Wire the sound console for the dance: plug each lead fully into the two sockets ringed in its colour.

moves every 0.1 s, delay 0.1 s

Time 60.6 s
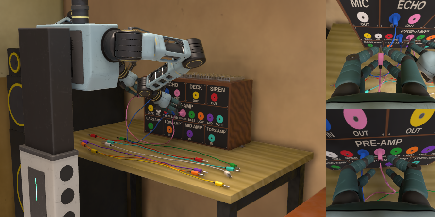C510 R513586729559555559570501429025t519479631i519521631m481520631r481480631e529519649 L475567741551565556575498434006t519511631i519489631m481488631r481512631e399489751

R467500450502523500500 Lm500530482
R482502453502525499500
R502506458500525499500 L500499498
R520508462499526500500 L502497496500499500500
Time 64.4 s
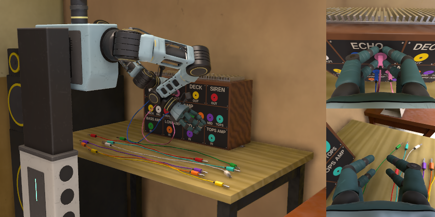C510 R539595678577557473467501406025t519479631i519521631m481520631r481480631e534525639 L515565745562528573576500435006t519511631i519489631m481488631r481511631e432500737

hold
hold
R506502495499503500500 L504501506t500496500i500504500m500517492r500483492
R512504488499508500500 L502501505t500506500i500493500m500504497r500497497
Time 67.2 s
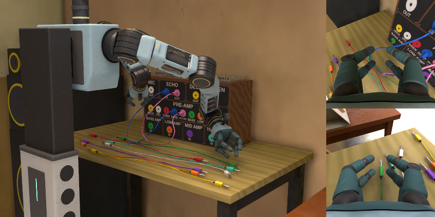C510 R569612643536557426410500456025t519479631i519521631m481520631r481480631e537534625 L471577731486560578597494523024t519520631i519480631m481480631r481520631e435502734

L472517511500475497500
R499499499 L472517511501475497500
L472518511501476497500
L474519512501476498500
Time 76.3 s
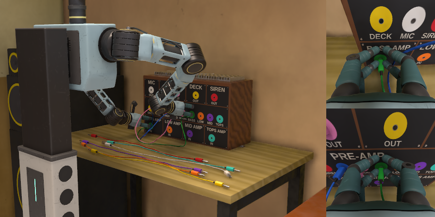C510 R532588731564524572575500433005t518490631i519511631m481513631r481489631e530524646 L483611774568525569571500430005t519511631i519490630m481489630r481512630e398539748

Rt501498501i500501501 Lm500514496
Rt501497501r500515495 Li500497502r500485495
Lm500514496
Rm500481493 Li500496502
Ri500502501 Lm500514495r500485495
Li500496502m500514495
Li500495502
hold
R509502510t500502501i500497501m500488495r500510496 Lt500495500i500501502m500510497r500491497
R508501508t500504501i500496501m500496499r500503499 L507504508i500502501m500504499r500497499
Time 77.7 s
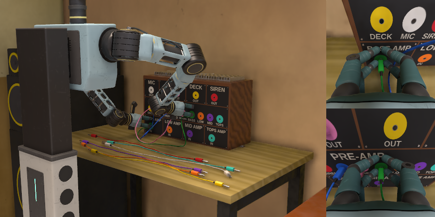C510 R532588731565523573575500433004t518490630i519510631m481515631r481487631e530524646 L483611774567524570572500431001t519509630i519491630m481487631r481514632e398541747

R498498497498500501500t500490501i500511501m500502500 L498499497t500508501i500488502m500498500r500501500
R496498495495500503500i500506501m500499500 L496498496496499504500t500506501i500490502
R493498493492499507500t500507499i500489497m500488496r500511496 L494498494492499507500t500498500i500502500m500505499r500495499
R491499489488500511500t500521493i500470488m500473487r500526487 L492498490488499511500t500487496i500519494m500516494r500484494
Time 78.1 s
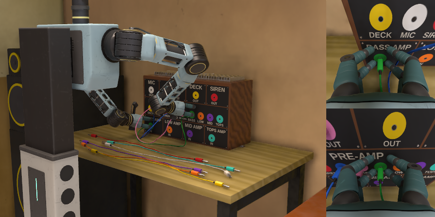C510 R532588730565525572575500433025t518479630i519521630m481518631r481482631e531523645 L483612774565525572575500433024t519520631i519479631m481482631r481518631e398540748

R489499487485500513500t500530486i500459475m500463475r500538475 L491499488485500513500t500479491i500533485m500527486r500473486
R489500488486500513500t500496502i500507503m500506502r500495502 L491499489486500512500t500501501i500500501m500496502r500504502
R490500489489500510500t500495504i500508506m500505502 L492500490489500510500t500503504i500495505m500495502r500504502
R493499492493500507500t500496504i500507506r500495502 L493500491493500507500i500495505m500496502
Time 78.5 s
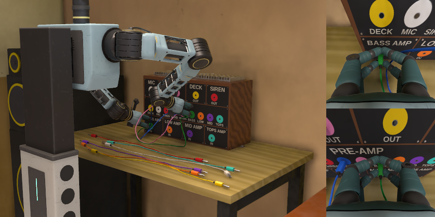C510 R530588728561542568575500433000t518492626i519502624m481511629r481488629e534518642 L481612772560542568575500434000t519508627i519496625m481488629r481512629e394535751

R498499497t500500502 L498499497t500498501
Rt500503501i500498501 L501500500t500495500i500504500r500501500
R502501502t500504500i500497500 L503500502t500495500i500504500
R502500502t500505500i500496500 L502500502t500495500i500504500
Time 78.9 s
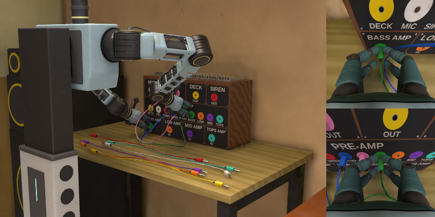C510 R528589726557551564575500434006t518488631i519510631m481516631r481483631e534516641 L479612769556552565575501434004t519511631i519490631m481484631r481516631e394532751

R502499502t500505500i500496500 L502499502t500495500i500504500
R503499503501500499500t500504500 L503499504501500499500t500495500i500504500
R505499505t500506497i500492496m500489496r500511496 L505499506t500494500i500505500
R506500507501500499500t500503500i500497500m500497500r500503500 L506500507501500499500t500494499i500506499
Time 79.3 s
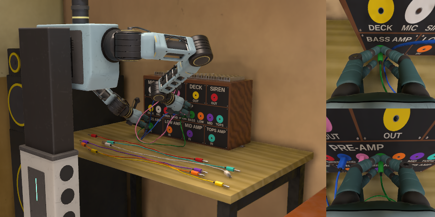C510 R529589727557552564575500434000t518493631i519507631m481516631r481483631e534516641 L480612770556552564575500434000t519506632i519493631m481484631r481516631e394532751

R507500508501500499500r500504500 L507500507501500499500t500496499m500501500r500499500
R508500508t500502499i500497499m500499500r500501500 L508500507t500486493i500520490m500518493r500482493
R508500508501500499500t500503498i500495498m500496499r500503499 L508500507501500499500t500476484i500535475m500534481r500466481
R507500507501500499500t500505498i500493497m500494498r500505499 L508500508t500473482i500538471m500535478r500466478
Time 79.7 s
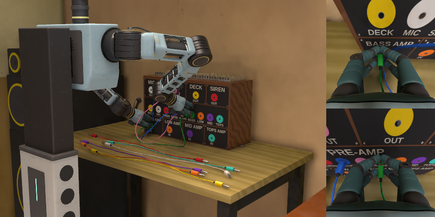C510 R531589729558550565575500434000t518494632i519507632m481514631r481486631e534516642 L482612773557550565575500434000t519505633i519493633m481484631r481516631e396533751

R508500509t500514493i500479489m500480491r500519492 L509500509501501499500t500474482i500538471m500534478r500466478
R508500509501500499500t500524485i500465475m500466478r500534479 L509500509501501499500t500474482i500539470m500535477r500466477
R508501509t501530478i500458463m500458467r500541468 Lt500473481i500540469m500535476r500465476
Ri500459464m500459468 L509499509i500540468m500536475r500464475
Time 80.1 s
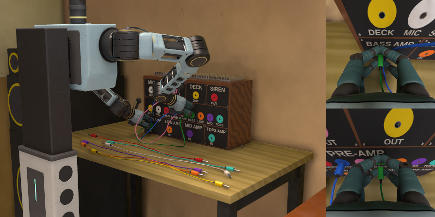C510 R531589730558549565575500433000t518496630i519506631m481512630r481488630e533517643 L482612773557549565575500434000t519503631i519494632m481488630r481512630e397534750

Rt500528480r500540469 Lt500472480i500541466m500537473r500463474
R508500509500499500500 Lt500471479i500542465m500538472r500462473
Li500542464r500462472
Ri500459465 Lt500470477i500543462m500539470r500461470
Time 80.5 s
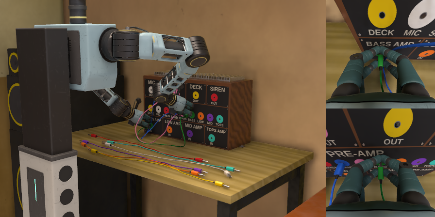C510 R532589730558549565574500433000t518496630i519505630m481511630r481488630e533517643 L482612773558549565575500434000t519503631i519494632m481488630r481512630e396534750

Li500544461m500540469r500460469
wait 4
Rt501524483i500464471m500464474r500536475
R507500509t501521486i500467475m500467478r500533478 L509499509502500499500
R506500507t500508493i500482487m500478488r500521488 L508500508504500497500
R505499506t500490499i500505498m500498498r500502498 L507500507507500494500
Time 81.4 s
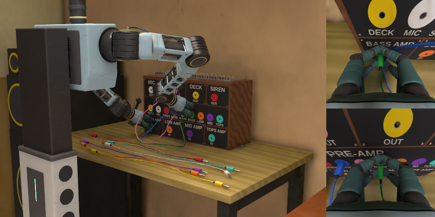C510 R532589730558549565575500433000t519496630i519506630m481512630r481488630e533517643 L482612773558548566575500434000t519502631i519494632m481488630r481511630e397534750

R502499503499499501500t500481502i500518502m500508501r500492501 L505500505512501490500
R500499500t500482503i500519503m500509501r500491501 L503500504515501488500
R499499499499500501500t500485503i500518503m500509501r500491501 L503500504515501487500
R500500499t500490502i500513503m500504501r500496501 L503500504512500489500
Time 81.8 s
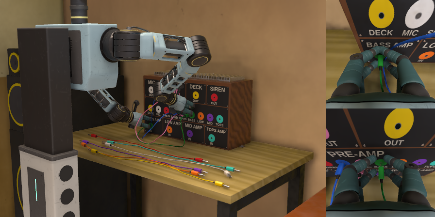C510 R531588730557549565575500434019t518481630i519516630m481518631r481481631e534517642 L482612773562534571575500434000t519502631i519494632m481488630r481511630e397538749

Ri500509502m500501500r500499500 L505499506508500492500
Rt500501499i500497499m500493498r500507498 L506499507505500495500
R500500499t500513496i500481493m500480493r500520493
R499500498499500501500t500523490i500467484m500468484r500531484 L505499507
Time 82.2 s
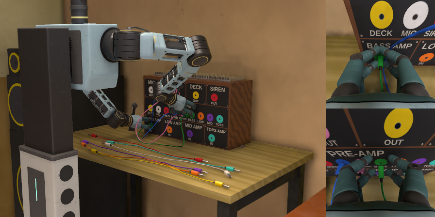C510 R531588730558550565575500434029t518477631i519522631m481518630r481482630e534517642 L482612774565523573575500434000t519502631i519494632m481489630r481511630e398542746

R497501496t500524489i500466481m500469481r500531481 L505499507
R494502494498500502500t500492504i500513506m500509503r500491503 Lr500461470
R493502493498500502500i500519508m500511503r500489503
R494502494498500502500i500517507m500512503r500488503
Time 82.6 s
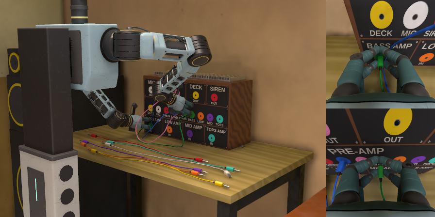C510 R530589728557551564575500434003t518488628i519507626m481514630r481486629e534516642 L482612774565523573575500434000t519502631i519494632m481489630r481511630e398543746

Rm500507502r500493502
Rm500501500r500499500
Rm500498500r500502500
R501500500
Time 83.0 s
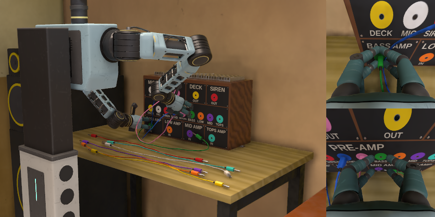C510 R529589727556553564575500434023t518480631i519519631m481522632r481478631e534516641 L482612774565523573575500434000t519502631i519494632m481489630r481511630e398543746

hold
hold
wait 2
Le510498499
Le515493500
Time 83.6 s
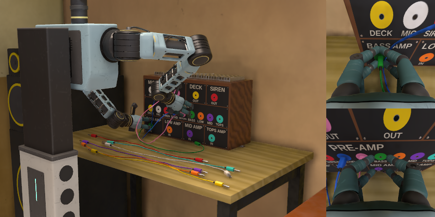C510 R529589727556553564575500434024t518480631i519520631m481520632r481480631e534516641 L482612774565523573575500434000t519502631i519494632m481489630r481511630e398543746

R500500500 Lt500471478i500543462m500539470e518491500
R498497497 L504499505t500480486i500534475m500531481r500470481
R494492495 L503499504t500501496i500509492m500510495r500490495
R486488497501500499500 L501499502t500515500i500489499m500494501r500507501
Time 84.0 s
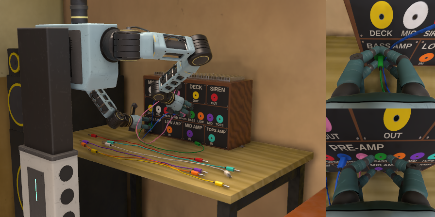C510 R528589726556553564575500434024t518480631i519520631m481520632r481480631e534516641 L482612774565523573575500433000t519503631i519494632m481488630r481511630e402540747

R478486502503500497500 L499499500t500516501i500486500m500491502r500509502
R470488512505500495500 L497499498m500491502r500509502
R464492520507500493500 L496498496t500509501i500489501m500494501r500506501
R461495526508500493500 L494497494499500501500t500505501m500498500r500502501
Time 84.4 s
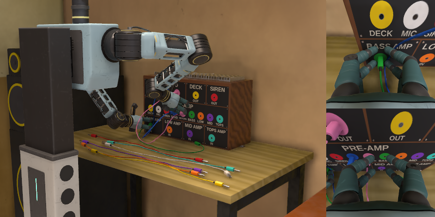C510 R523585727558550565575500434024t518480631i519520631m481520632r481480631e533515644 L483612774565522573575500434017t519517631i519484631m481481631r481519631e402540747

R461497529509500492500 L491495490497500503500t500501500i500498500r500499500
R467500528508500493500 L484491482493498506500m500501500r500499500
R476502526507500494500 L478487474490496507500
R489506520506499495500 L472487468488491505500t500499500e485486509
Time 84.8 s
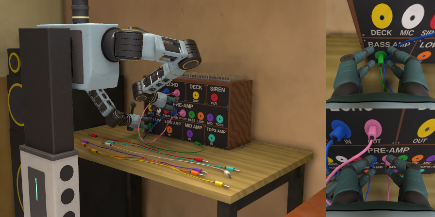C510 R510583737562538569575500433024t518480631i519520631m481520632r481480631e523521655 L480611771564526573575500434026t519521631i519479631m481479631r481520631e399538748

R500508516506499495500 L469488464489486502500
R507510511506499495500 L467491462490481499500
R509510509506500495500t501500500 L466492461491478498500
R507508507506500495500 L467493461492477497500
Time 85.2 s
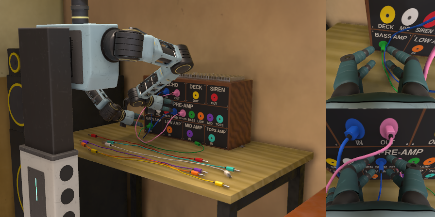C510 R508586743563530571575500434024t518480631i519520631m481520632r481480631e517526660 L469607760552538576583495445025t519520631i519479631m481480631r481520631e394535750

R505506505 L468494461493477498500
R502503502503500498500 L470495462495477500500
R501501500 L473495464495477502500
L478496466495478503500e519517486
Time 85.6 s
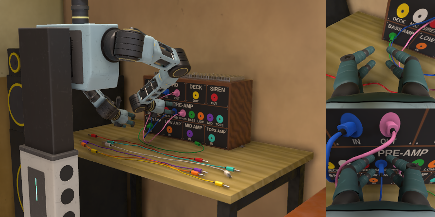C510 R510588746565523573575500433024t519480631i519520631m481520632r481480631e515529661 L458606747532545583594488469025t519520631i519479631m481480631r481520631e395541748

L484498467494481503500e545492492
L484498470495482504500e574463492
L480496472496480504500e577455489
L476493473497477505500e562463484
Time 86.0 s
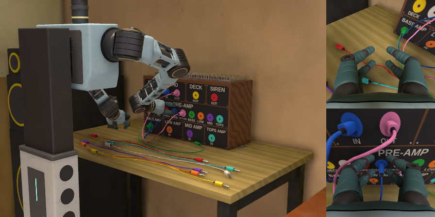C510 R510588746565522573575500433024t519480631i519520631m481520632r481480631e515529661 L451605736512552585599490492025t519520631i519479631m481480631r481520631e407541745

L474493470496475505500e542478483
L475494467494475504500e529488484
L475495466493475503500e519494488
L476495466493475503500e511499492
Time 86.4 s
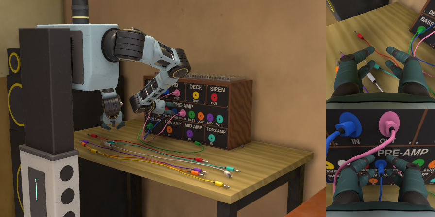C510 R511588746565522573575500433024t519480631i519520631m481520632r481480631e515529661 L443604727488556582598495518024t519520631i519479631m481480631r481520631e425531740

L476496466493475502500e507501494
L476497466493475502500e507498495
L476498465493475501500e509495494
L479501463494476500500e513493491
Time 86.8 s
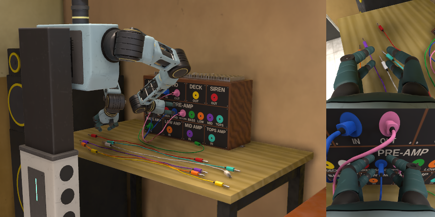C510 R511588746565522573575500434024t519480631i519520631m481520632r481480631e515529661 L435603717468561572591499541024t519520631i519479631m481480631r481520631e428531737

L486509459497479500500e520498481
L493517457500481500500e524505472
L498522457502485500500e521516468
L500522462503488499500e514520471
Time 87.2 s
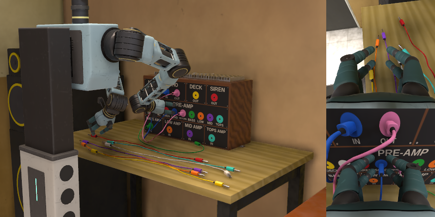C510 R510588746565522573575500433024t519480631i519520631m481520632r481480631e515529661 L429605702449564557576502565024t519520631i519479631m481480631r481520631e434530731

L499517473
L498511484501496499500
hold
hold
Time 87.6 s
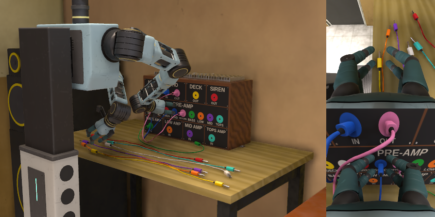C510 R511588746565522573575500433024t519480631i519520631m481520632r481480631e515529661 L428611692443563553569500573024t519520631i519479631m481480631r481520631e438536723

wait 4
R500499499
hold
R500500499
R500500499
hold
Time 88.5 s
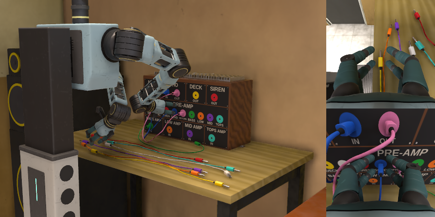C510 R511588746565522573575500434024t519480631i519520631m481520632r481480631e515529661 L428612691443563553568500573024t519520631i519479631m481480631r481520631e438537723

hold
R499499499t499505500i500496501m500494500r500506500
hold
Rt500505500i500495500m500493499r500506500
R499499499t500505500i500494500m500493500r500506500
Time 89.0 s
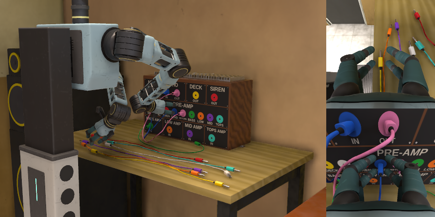C510 R511589746565522573575500434018t518483631i519517631m481517632r481483631e515529661 L428612691443563553568500573024t519520631i519479631m481480631r481520631e438537723

Rt500505500i500494500m500494500r500506500
Rt500505500i500495500m500499500r500501500
Rt500505500i500494500m500500499
Rt500505500i500494500
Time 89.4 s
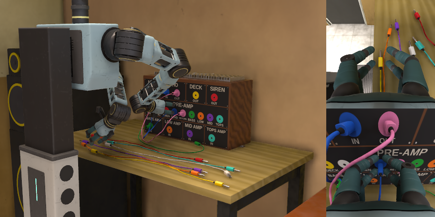C510 R511588745565522573575500434005t519490631i519511631m481514632r481486632e515529661 L428612691443563553568500573024t519520631i519479631m481480631r481520631e438537723

Rt500505500i500494500r500501499
Rt500505500i500494500
Rt500506499i500494499
R499499499m500498499r500503499
